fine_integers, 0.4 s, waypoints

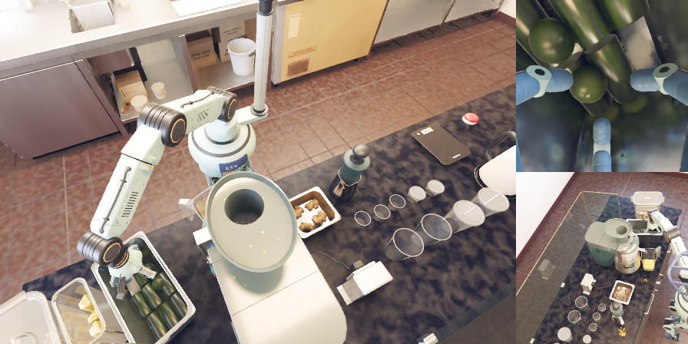R 428 -470 82, 0 0 -100, -68 -74 0, 57, tips 0 -37 138, 31 18 138, -32 18 138. Camera 790 -197 967, -52 23 -83, 42 91 -1
42795,-47022,8200,29232,-11403,35,5677,0,-3665,13777,3123,1803,13792,-3157,1819,13810

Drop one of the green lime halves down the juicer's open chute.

48168,-43538,7319,29234,-11390,36,5900,0,-3764,13874,3185,1859,13844,-3206,1872,13862
